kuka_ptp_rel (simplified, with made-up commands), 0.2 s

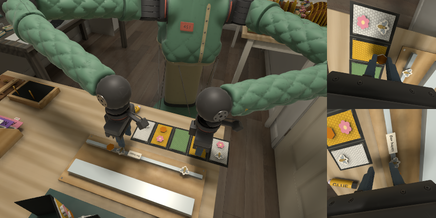R joints 111 53 -114 110 -81 78 -20, 737 -277 47, 0 1 -100, 96 -28 0, 38. L joints 94 26 -93 99 92 -87 -33, 762 -26 39, 0 0 -100, 96 -28 0, 23. Torso joints 542. Camera 1097 -152 585, -68 0 -73, -2 100 3

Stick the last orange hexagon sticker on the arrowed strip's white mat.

R: PTP_REL {A1 0.17, A2 1.22, A3 -0.87, A4 -2.74, A5 0.08, A6 0.12, A7 -3.75}
L: PTP_REL {A1 -0.41, A2 0.49, A3 -0.23, A4 1.38, A5 -0.50, A6 0.39, A7 0.89}
L: GRIP(11.8)
